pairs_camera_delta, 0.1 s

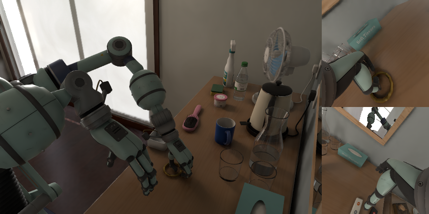R -68 146 557, 1 85 52, 87 25 -43, 96, tips 15 -12 123, 21 106 124, 4 106 125, -13 107 122. L 69 248 923, 2 85 53, -70 -36 62, 10, tips 17 -29 106, 18 -65 108, 6 -43 74, -10 -40 66. Camera 1445, -1 -85 -52

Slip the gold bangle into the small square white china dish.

R: position x=+0 y=+0 z=+0 | L: position x=+1 y=+5 z=+4 grip=+1 thumb thumb_x=+0 thumb_y=+0 thumb_z=+0 index index_x=+0 index_y=+0 index_z=+0 middle middle_x=+0 middle_y=+0 middle_z=+1 ring ring_x=+0 ring_y=+0 ring_z=+0
